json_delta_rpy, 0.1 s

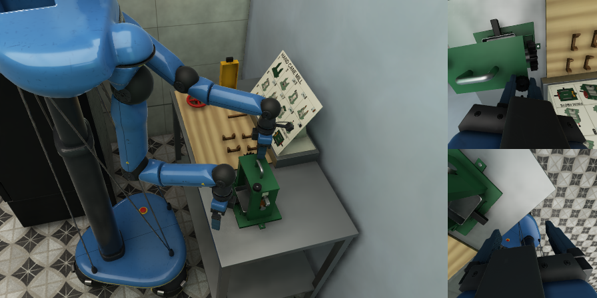R 289 -390 143, 0 0 -100, -64 -77 0, 94. L 521 -235 224, 0 0 -100, 45 89 0, 27. Base. Camera -37 -1017 1253, 31 61 -73, 92 -39 6

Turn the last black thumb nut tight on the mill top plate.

{"left": {"rotation": {"roll": 0.0, "pitch": 0.1, "yaw": -1.1}, "grip": 0.41}}
